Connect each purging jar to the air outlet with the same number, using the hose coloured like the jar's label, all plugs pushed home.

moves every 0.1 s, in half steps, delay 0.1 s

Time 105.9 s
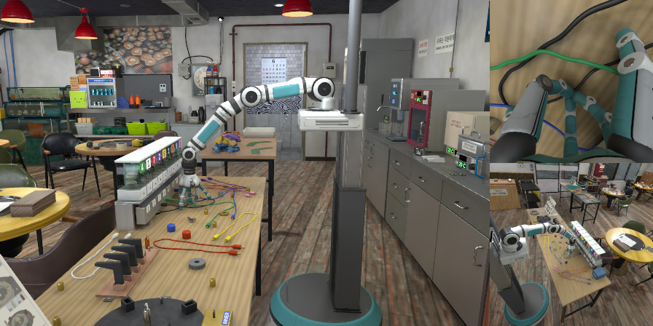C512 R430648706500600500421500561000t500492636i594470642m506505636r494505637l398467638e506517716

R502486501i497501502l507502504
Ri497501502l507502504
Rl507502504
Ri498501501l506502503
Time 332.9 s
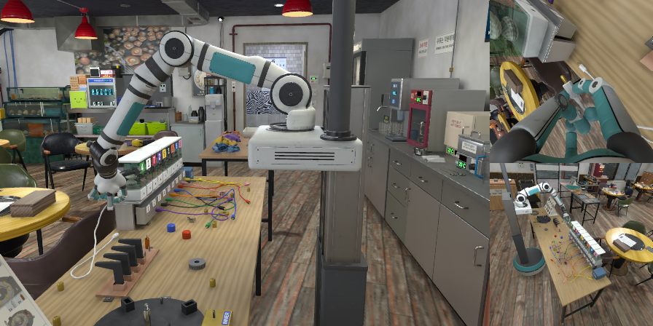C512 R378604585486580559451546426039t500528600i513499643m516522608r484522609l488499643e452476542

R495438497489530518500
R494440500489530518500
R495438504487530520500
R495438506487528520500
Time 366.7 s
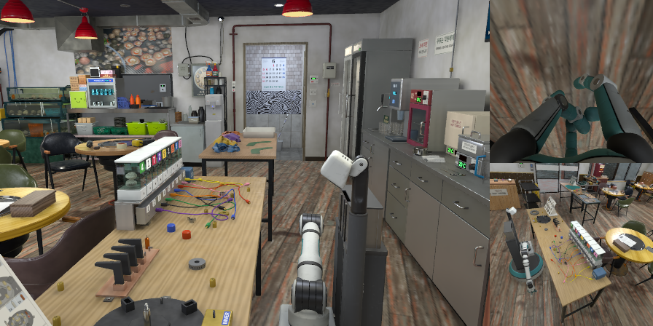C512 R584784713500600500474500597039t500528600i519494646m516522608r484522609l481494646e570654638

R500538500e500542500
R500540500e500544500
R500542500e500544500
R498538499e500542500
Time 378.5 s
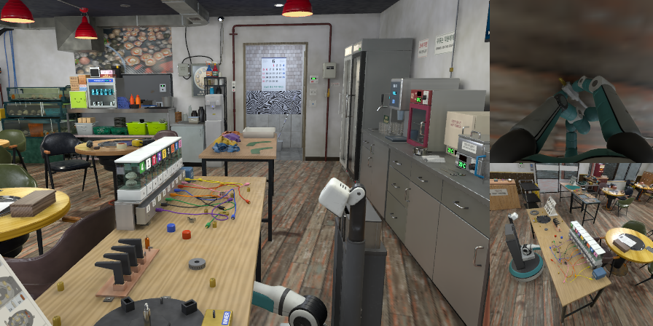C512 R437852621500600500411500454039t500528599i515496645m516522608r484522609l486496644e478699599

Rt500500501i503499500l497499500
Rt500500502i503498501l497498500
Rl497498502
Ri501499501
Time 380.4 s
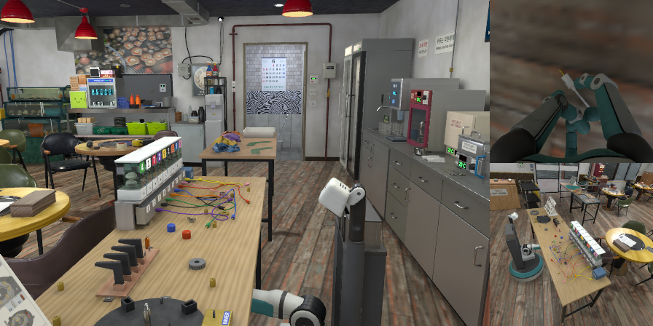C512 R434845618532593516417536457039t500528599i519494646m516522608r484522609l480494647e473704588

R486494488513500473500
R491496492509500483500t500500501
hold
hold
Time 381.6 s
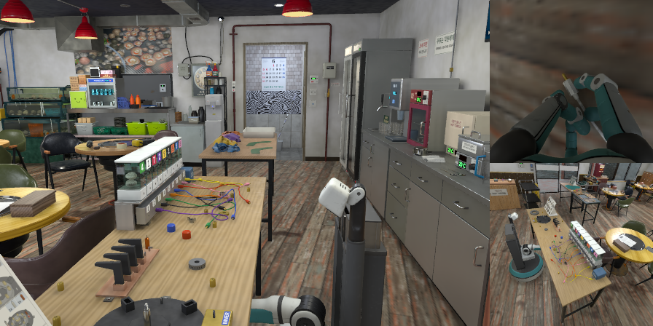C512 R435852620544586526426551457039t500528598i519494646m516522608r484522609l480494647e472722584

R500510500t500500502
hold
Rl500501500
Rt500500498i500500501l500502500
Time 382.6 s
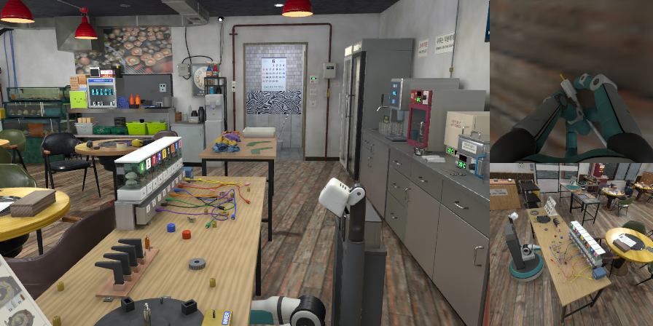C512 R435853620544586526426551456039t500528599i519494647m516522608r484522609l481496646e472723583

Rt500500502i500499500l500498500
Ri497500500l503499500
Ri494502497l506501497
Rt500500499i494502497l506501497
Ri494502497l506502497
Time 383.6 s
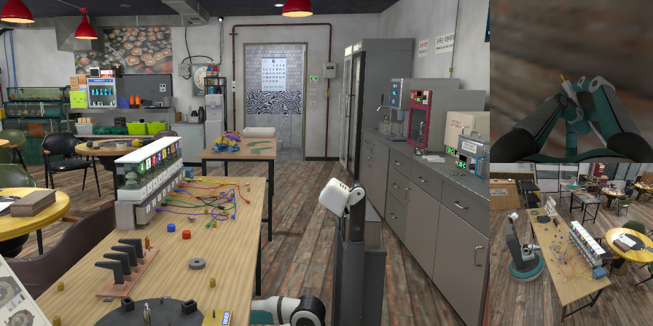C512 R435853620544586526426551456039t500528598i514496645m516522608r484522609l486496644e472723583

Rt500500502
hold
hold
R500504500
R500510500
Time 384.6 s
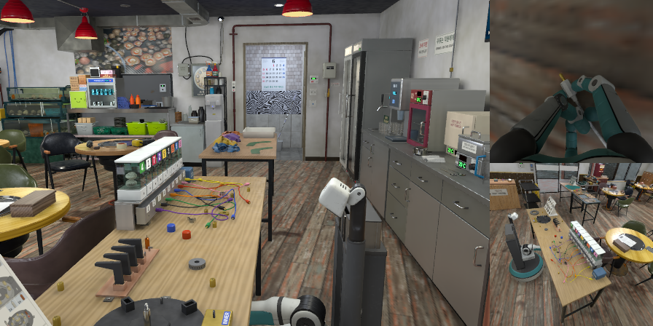C512 R435854620544586526426551456039t500528600i514495644m516522608r484522609l486495644e472724583

Ri485506492l515505492
Rl515505491
Ri485505490
hold
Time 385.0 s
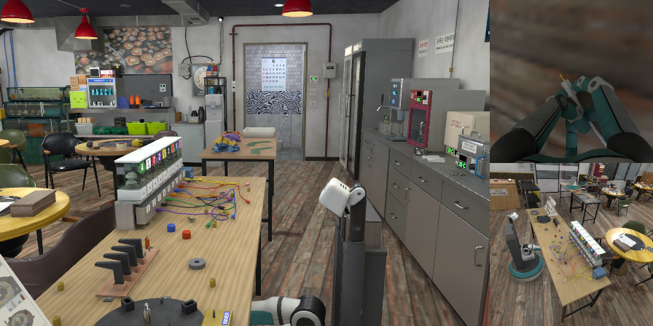C512 R435853620544586526426551456039t500528600i514495645m516522608r484522609l487496644e472724583

Rl514503491
hold
hold
Ri486505492
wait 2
R502494499
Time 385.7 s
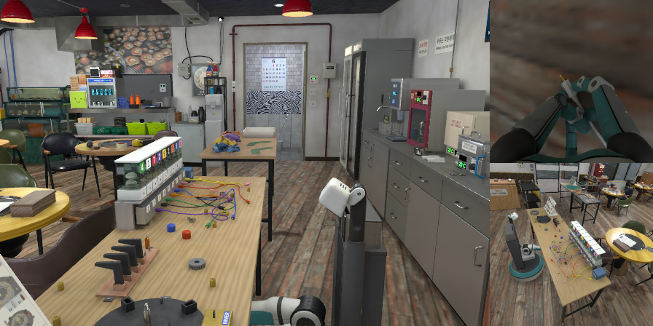C512 R435854620544586526426551456039t500528600i514496645m516522608r484522609l487496644e472724583

R502484499
R502484499
Ri486501492l514501492
hold
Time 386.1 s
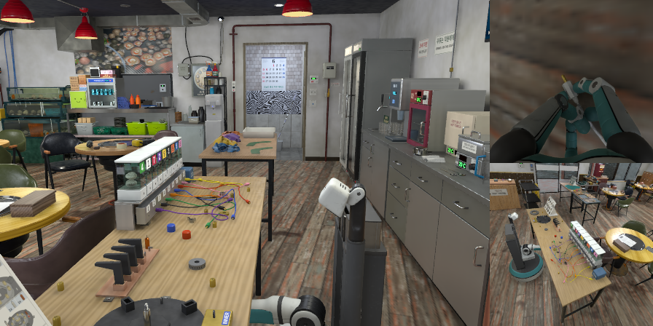C512 R435851620544586526426551456039t500528600i514499645m516522608r484522609l487498644e472721583

hold
R510466512
R523436527
R538430545
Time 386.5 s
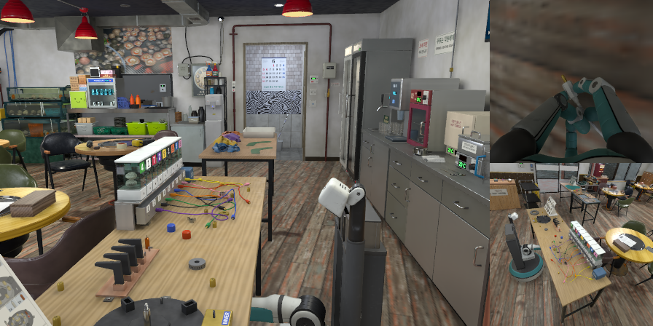C512 R437847621544586526426551456039t500528600i514499645m516522608r484522609l487498644e472717584

R556444561500502500500
R563456573499506498500
R564470575499510498500
R561480572499520496500
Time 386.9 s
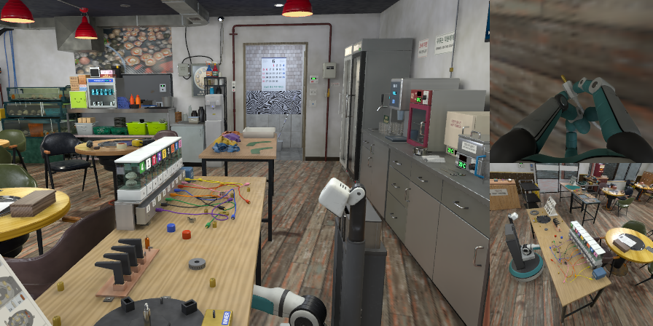C512 R451835637545586524424551459039t500528600i514499645m516522608r484522609l487498644e477699596

R559484566499532496500
R560488561499536496500
R560488561496538495500
R562490561496538495500
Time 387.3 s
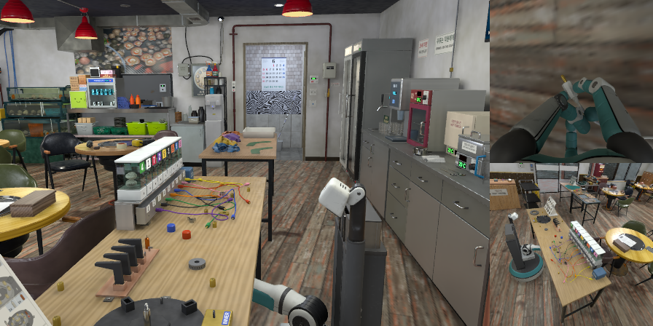C512 R464832651552585509418553479039t500528600i514498645m516522608r484522609l487498644e484700608

R563492558497536497500
R565494556497536497500
R568496555497536497500
R570496554497536497500
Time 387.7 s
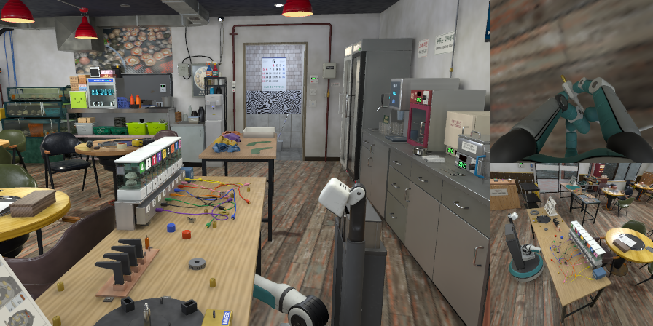C512 R477831661555584494416555498039t500528600i514498645m516522608r484522609l487498644e490702617

R570496552498536499500
R568498546501536504500
R568496545506534507500
R569494542511534509500
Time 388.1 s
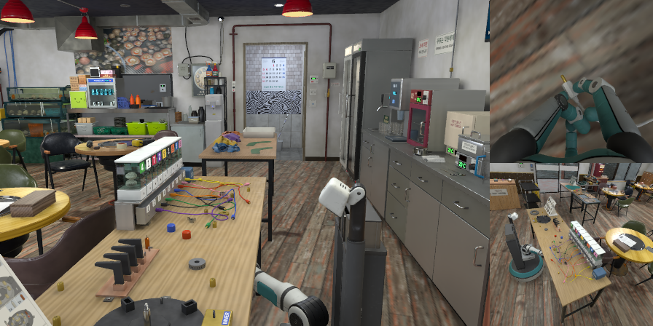C512 R494831673549585478419553524039t500528600i514498645m516522608r484522609l487498644e504705630

R570492540514534511500
R572492537514532511500
R571492535512532511500
R570492533512532513500
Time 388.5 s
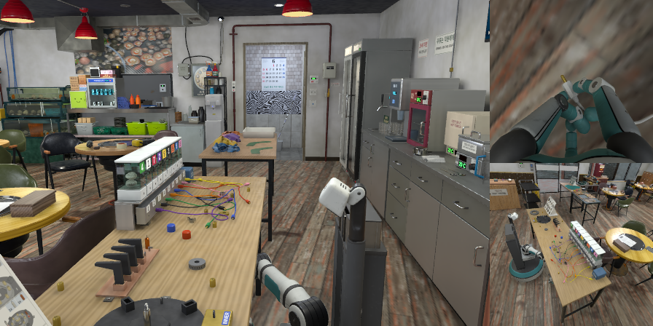C512 R509830682535590475424543549039t500528600i514498645m516522608r484522609l487498644e517697636

R572490533514532512500
R576488530514532512500
R575488528513532515500
R576488525513532515500
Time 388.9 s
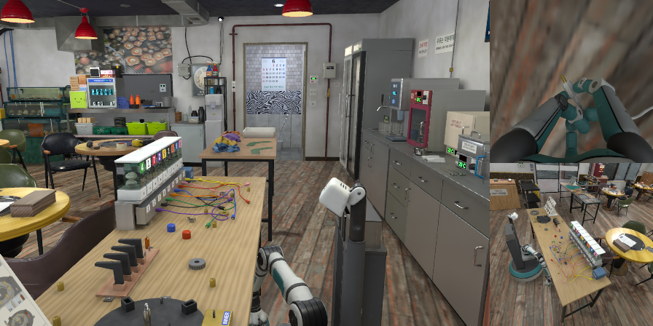C512 R525828688520596478435530570039t500528600i514498645m516522608r484522609l487499644e531690640

R576486525514530512500
R576478523515530514500
R573470522515530516500
R567458522515530516500
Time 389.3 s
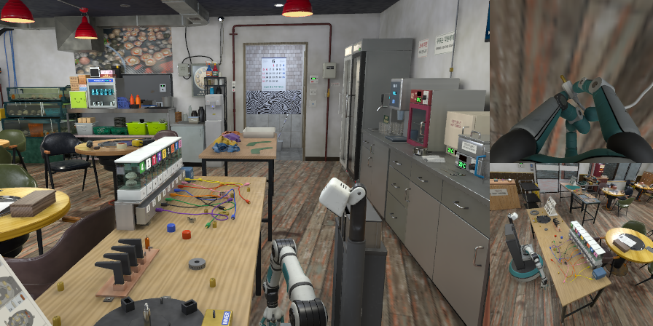C512 R539825693506599484449517584039t500528600i514498645m516522608r484522609l487499644e542684641

R558446520513530517500
R547434517512530519500
R538424514508528521500
R527418513502528522500
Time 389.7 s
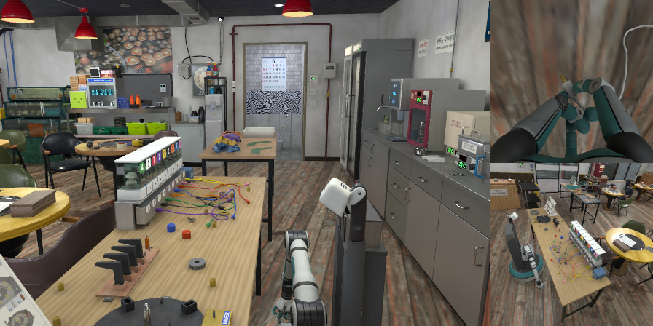C512 R551811698488599495471501596039t500528600i514498645m516522608r484522609l487499644e558669637

R518414511497528524500
R511414507493526525500
R504414505489524526500
R497416505488524524500
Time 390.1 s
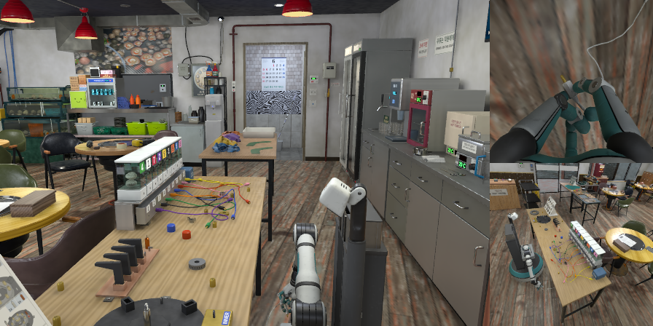C512 R553792700469595495490502600039t500528600i514498645m516522608r484522609l487498644e565661631

R495416504488526524500
R495416504487526525500
R495418504487526525500
R495418504486526523500
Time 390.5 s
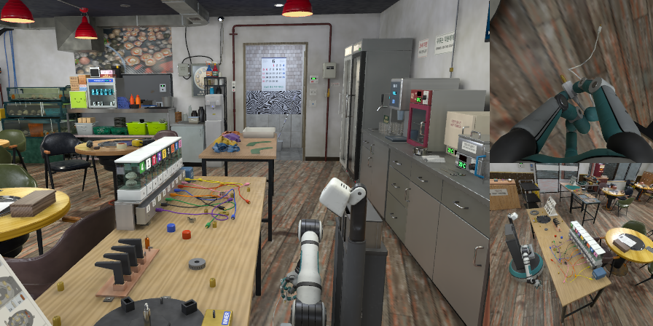C512 R552776701453588495507510599039t500528600i514498645m516522608r484522609l487498644e568656627

R495418504486526523500
R497418503488526522500
R499418502487528520500
R497416505485528519500
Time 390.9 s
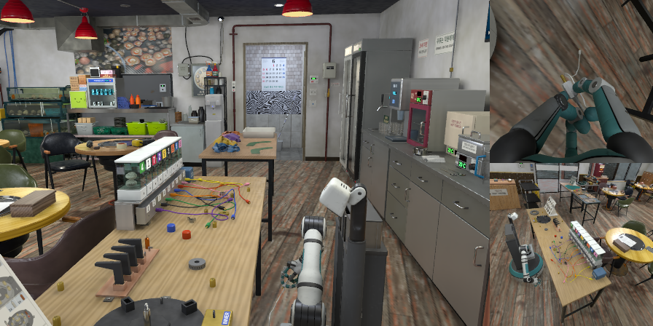C512 R551755702437577498527524593039t500528600i514498645m516522608r484522609l487498644e571649621

R499418504485528519500
R499418504487530519500
R499418504486530517500
R499418504486530515500
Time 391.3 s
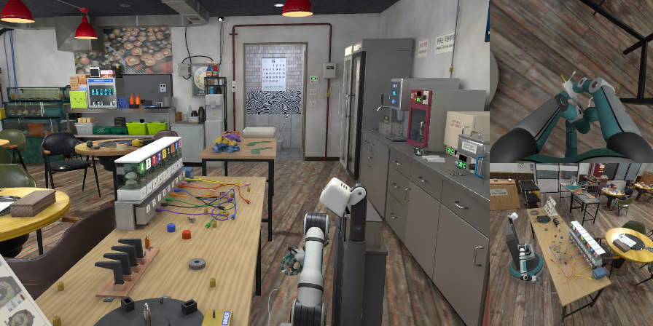C512 R550737703427568506543538582039t500528600i514498645m516522608r484522609l487498644e572643615

R499418504486530515500
R502418506485530513500
R502420506483532513500
R500420506483532511500
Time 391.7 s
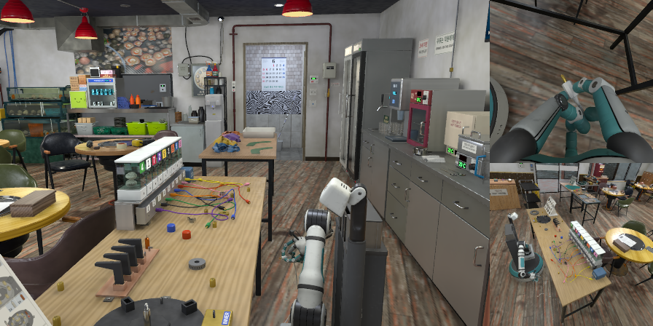C512 R550721705424563515554550567039t500528600i514498645m516522608r484522609l487498644e571639609

R499420504484532509500
R500420506483532507500
R502420506483532505500
R502420506484532503500
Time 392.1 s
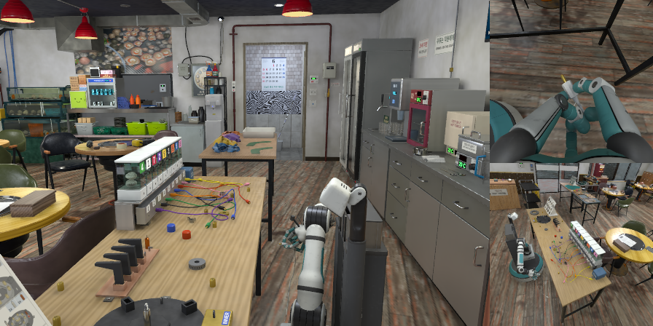C512 R551704707424560525565562545039t500528600i514498645m516522608r484522609l487498644e569633600

R500418506486532502500
R500416506489534503500
R502414506494536502500
R501412504501536502500
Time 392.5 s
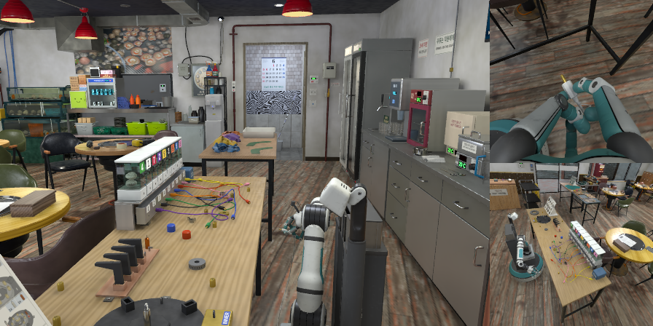C512 R551686709431562538571567521039t500528600i514498645m516522608r484522609l487498644e566628591

R501412504504536501500
R502412506504536501500
R502416508504534501500
R502424506504524501500
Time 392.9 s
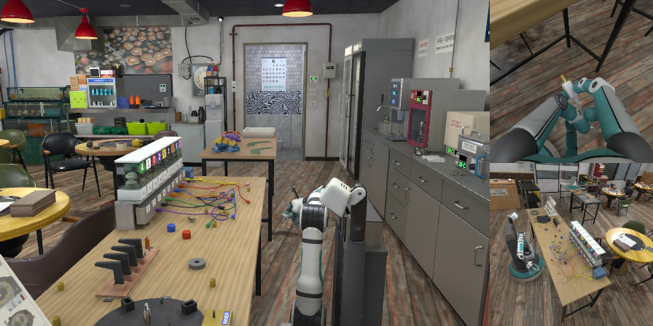C512 R552665711445560558574567500039t500528600i514499645m516522608r484522609l487498644e561623576

R502436506502512499500
R501464504
hold
hold
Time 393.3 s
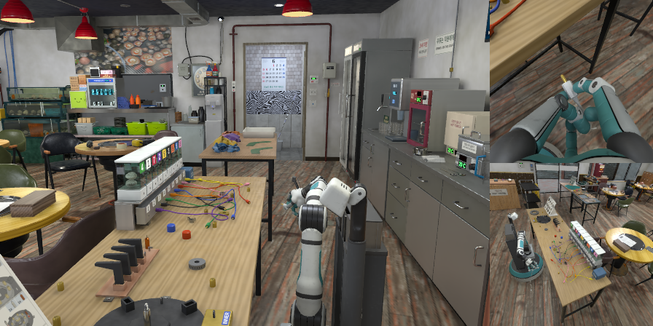C512 R553656712449560561574567496039t500528600i514499645m516522608r484522609l487498644e560623575

hold
R499498498
hold
hold
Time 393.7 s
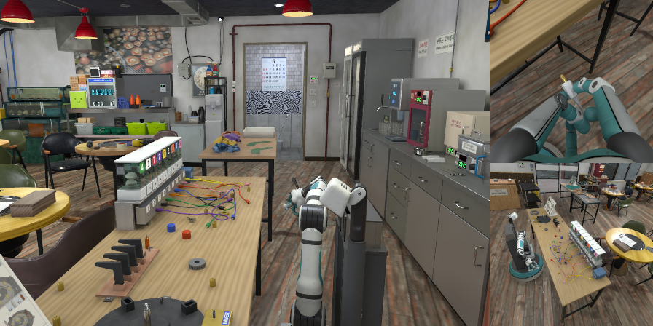C512 R553656712449560561574567496039t500528600i514499645m516522608r484522609l487498644e560623575

R498498499
hold
hold
R499500498
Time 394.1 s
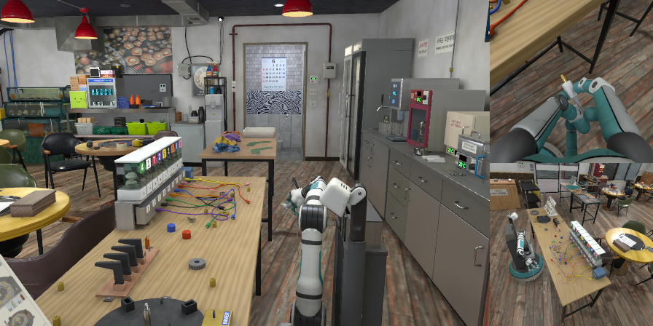C512 R553656712449560561574567497039t500528600i514499645m516522608r484522609l487498644e560622575

hold
hold
hold
hold
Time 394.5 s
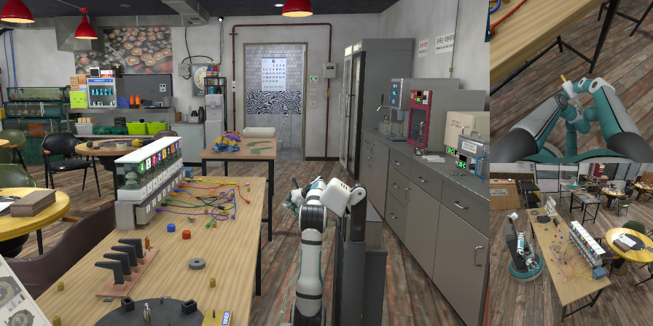C512 R553656712448560561574567497039t500528600i514499645m516522608r484522609l487498644e560622575

hold
hold
hold
hold
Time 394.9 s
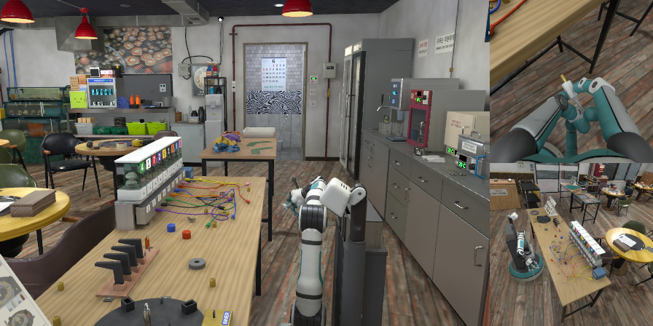C512 R553656712448560561574567497039t500528600i514499645m516522608r484522609l487498644e560622575

hold
hold
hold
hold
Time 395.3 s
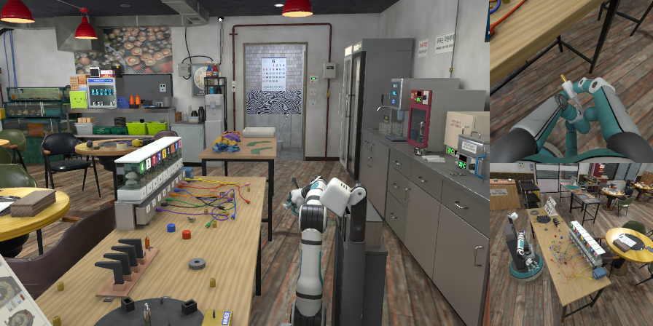C512 R553656712448560561574567497039t500528600i514499645m516522608r484522609l487498644e560622575

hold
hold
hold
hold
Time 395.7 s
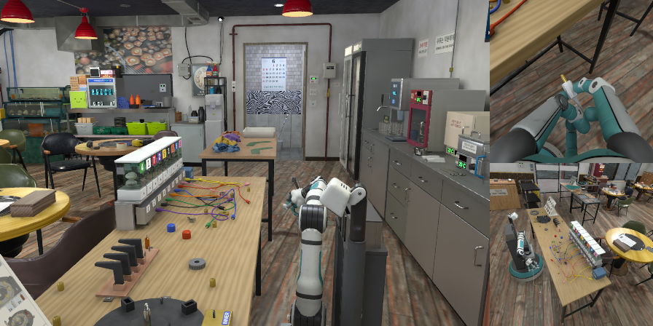C512 R553656712448560561574567497039t500528600i514499645m516522608r484522609l487498644e560622575

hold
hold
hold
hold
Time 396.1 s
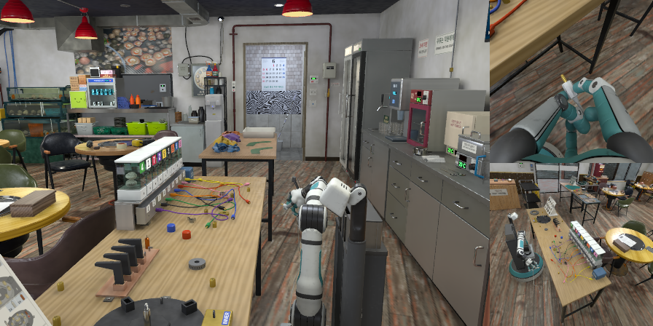C512 R553656712448560561574567497039t500528600i514499645m516522608r484522609l487498644e560622575

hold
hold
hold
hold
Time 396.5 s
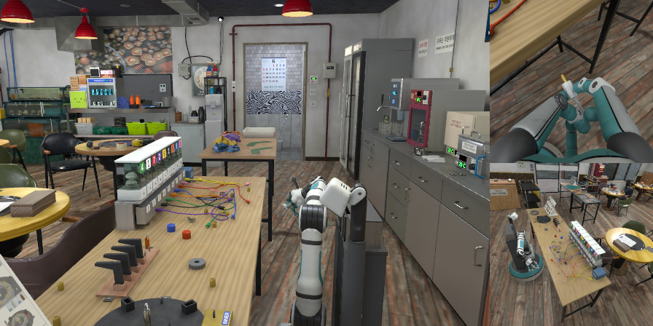C512 R553656712448560561574567497039t500528600i514499645m516522608r484522609l487498644e560622575

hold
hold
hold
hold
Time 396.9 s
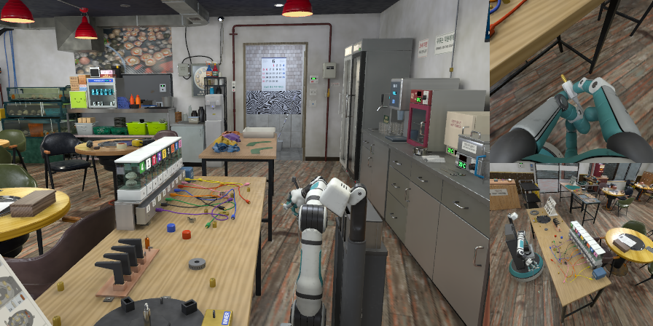C512 R553656712448560561574567497039t500528600i514499645m516522608r484522609l487498644e560622575

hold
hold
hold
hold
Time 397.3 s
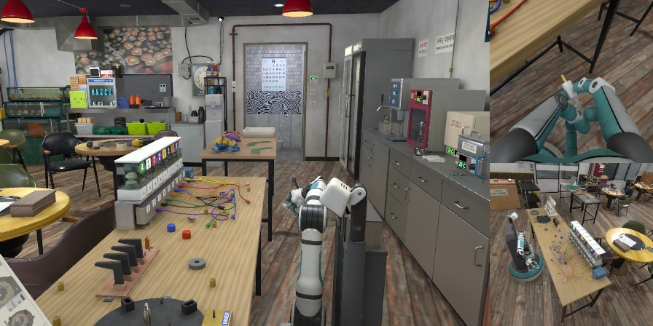C512 R553656712448560561574567497039t500528600i514499645m516522608r484522609l487498644e560622575

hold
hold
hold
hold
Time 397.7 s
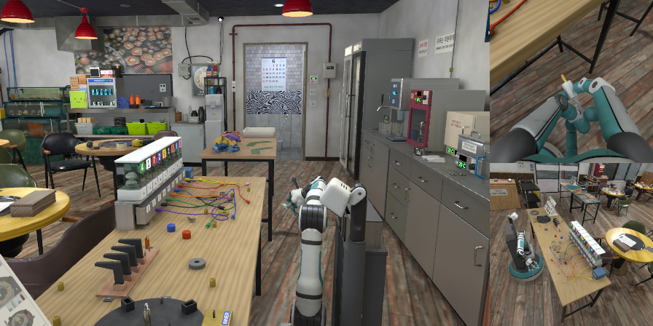C512 R553656712448560561574567497039t500528600i514499645m516522608r484522609l487498644e560622575

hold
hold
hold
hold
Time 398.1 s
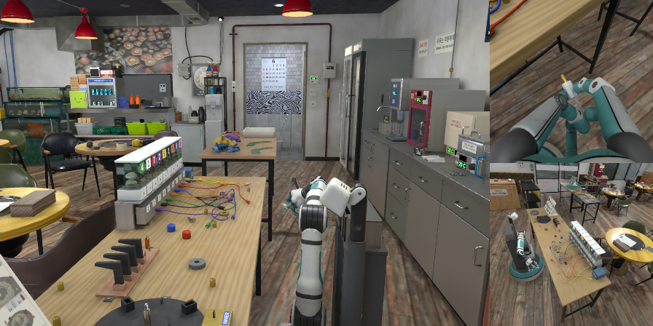C512 R553656712448560561574567497039t500528600i514499645m516522608r484522609l487498644e560622575

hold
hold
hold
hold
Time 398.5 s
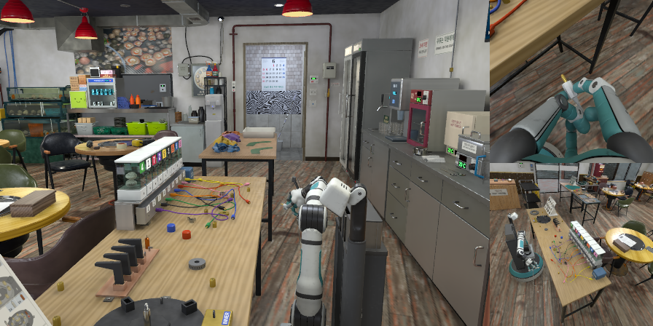C512 R553656712448560561574567497039t500528600i514499645m516522608r484522609l487498644e560622575

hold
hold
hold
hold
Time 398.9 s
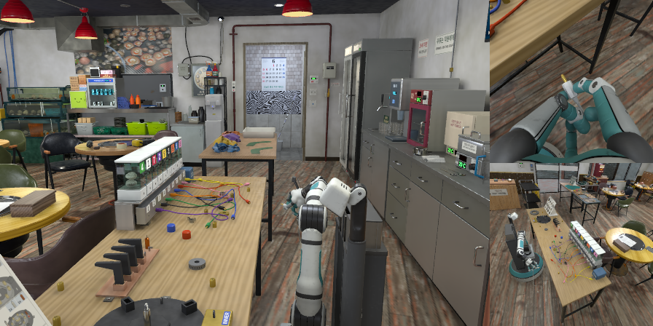C512 R553656712448560561574567497039t500528600i514499645m516522608r484522609l487498644e560622575

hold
R500496500
R500490500
R499484498e499488498
